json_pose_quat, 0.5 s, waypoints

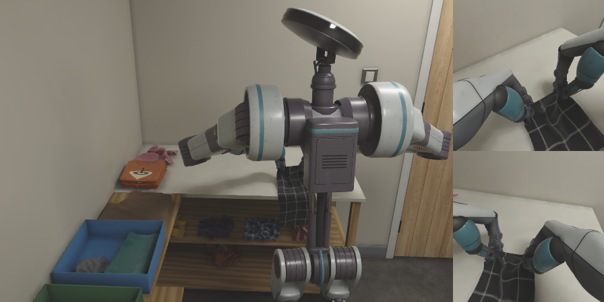R 692 -126 877, -12 49 -86, 98 -9 -19, 0, tips 20 47 154, 30 63 155, 6 60 154. L 697 -24 874, -22 -19 -96, -97 11 21, 0, tips 22 -48 154, 30 -66 156, 5 -60 153. Base. Camera -1195 363 1815, 91 -5 -41, -6 -100 0
{"right": {"position": [0.692, -0.126, 0.877], "rotation": [0.233, -0.731, -0.631, -0.116], "gripper": 0.000, "thumb": [0.020, 0.047, 0.154], "index": [0.030, 0.063, 0.155], "middle": [0.006, 0.060, 0.154]}, "left": {"position": [0.697, -0.024, 0.874], "rotation": [0.150, 0.667, -0.730, -0.004], "gripper": 0.000, "thumb": [0.022, -0.048, 0.154], "index": [0.030, -0.066, 0.156], "middle": [0.005, -0.060, 0.153]}, "base": [0.000, 0.000, 0.000]}

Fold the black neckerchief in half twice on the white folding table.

{"right": {"position": [0.722, -0.130, 0.875], "rotation": [0.235, -0.731, -0.630, -0.112], "thumb": [0.026, 0.083, 0.138], "index": [0.028, 0.039, 0.144], "middle": [0.007, 0.050, 0.149]}, "left": {"position": [0.727, -0.027, 0.873], "rotation": [0.150, 0.669, -0.728, -0.007], "thumb": [0.026, -0.084, 0.138], "index": [0.028, -0.040, 0.144], "middle": [0.006, -0.053, 0.149]}}
